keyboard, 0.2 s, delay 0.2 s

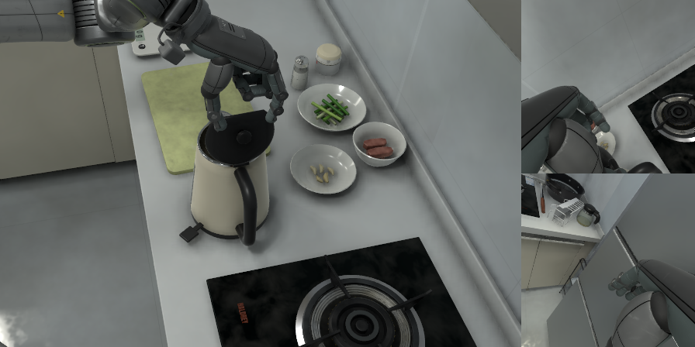R -459 650 -309, 0 100 0, 86 0 -50, 114, tips 18 -13 147, 25 124 148, 5 125 149, -15 125 145, -33 123 122. L 8 596 632, 5 100 -8, -97 3 -23, 38, tips 18 -17 148, 18 -94 149, 7 -52 88, -12 -48 79, -26 -46 71. Camera 943, 4 75 66, 100 -5 0

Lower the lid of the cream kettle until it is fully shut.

L> a1 f22 w11 i2 q1 x9 thumb 0 -1 0 index 0 2 0
